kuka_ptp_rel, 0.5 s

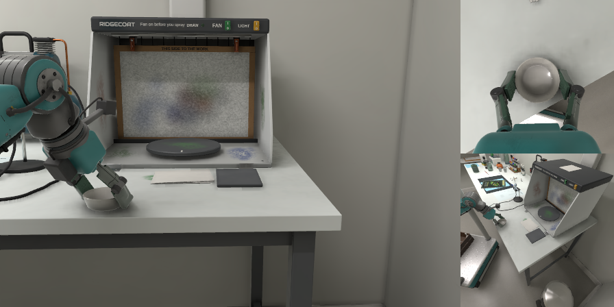R joints -17 -15 133 0 -85 0, 705 124 16, 53 16 -83, 29 -96 0, 69. Camera 349 -480 243, 72 65 -22, 67 -74 1

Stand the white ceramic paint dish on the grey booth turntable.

PTP_REL {A1 -1.22, A2 7.62, A3 0.04, A4 -0.55, A5 -7.61, A6 0.78}
GRIP(60.0)
